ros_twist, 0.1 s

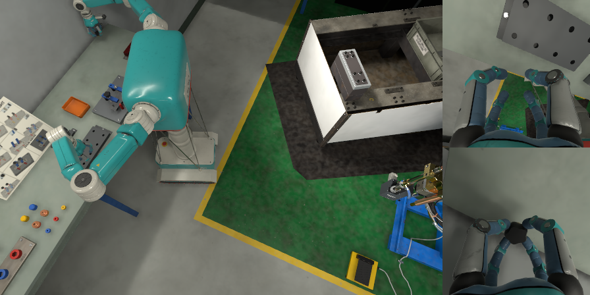R 509 -520 70, -1 0 -100, 58 82 0, 29, tips 0 -22 123, 22 0 123, 0 21 123, -21 0 122. L 359 344 139, 0 -1 -100, 70 -71 1, 41, tips 0 27 123, 27 0 123, 0 -27 123, -27 0 123. Base. Camera -320 796 1298, 2 -40 -92, -100 -2 -1

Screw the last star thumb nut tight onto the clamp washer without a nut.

right_twist: {linear: {x: -0.108, y: 0.232, z: 0.088}, angular: {x: -0.03, y: -0.03, z: 1.84}}
right_gripper: {position: 0.015}
right_thumb: {thumb_x: 0.000, thumb_y: 0.000, thumb_z: 0.000}
right_index: {index_x: -0.012, index_y: 0.000, index_z: -0.002}
right_middle: {middle_x: 0.000, middle_y: -0.012, middle_z: -0.002}
right_ring: {ring_x: 0.012, ring_y: 0.000, ring_z: -0.002}
left_twist: {linear: {x: 0.000, y: 0.000, z: 0.000}, angular: {x: 0.00, y: 0.00, z: 0.00}}
left_gripper: {position: 0.040}
left_thumb: {thumb_x: 0.000, thumb_y: 0.000, thumb_z: 0.000}
left_index: {index_x: 0.000, index_y: 0.000, index_z: 0.000}
left_middle: {middle_x: 0.000, middle_y: 0.000, middle_z: 0.000}
left_ring: {ring_x: 0.000, ring_y: 0.000, ring_z: 0.000}
cmd_vel: {linear: {x: 0.000, y: 0.000}, angular: {z: 0.00}}
